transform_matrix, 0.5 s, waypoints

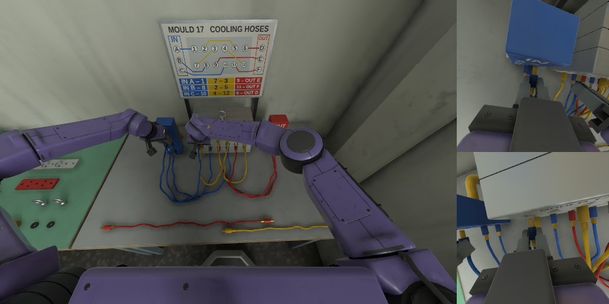R 608 140 982, 40 18 -90, 4 -98 -18, 15. L 603 286 1012, 41 -15 -90, 3 -98 18, 15. Base. Head 0 52. Camera 126 0 1539, 62 0 -79, 0 -100 0
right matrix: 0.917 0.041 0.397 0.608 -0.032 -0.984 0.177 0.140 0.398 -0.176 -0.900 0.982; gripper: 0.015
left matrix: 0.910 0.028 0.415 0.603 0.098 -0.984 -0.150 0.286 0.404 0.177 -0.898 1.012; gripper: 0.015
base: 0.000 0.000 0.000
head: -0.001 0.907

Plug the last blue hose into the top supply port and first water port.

right matrix: 0.917 0.041 0.397 0.627 -0.033 -0.984 0.178 0.140 0.398 -0.176 -0.900 0.982; gripper: 0.000
left matrix: 0.909 0.025 0.415 0.621 0.096 -0.984 -0.151 0.287 0.405 0.177 -0.897 1.012; gripper: 0.000
head: 0.002 0.905
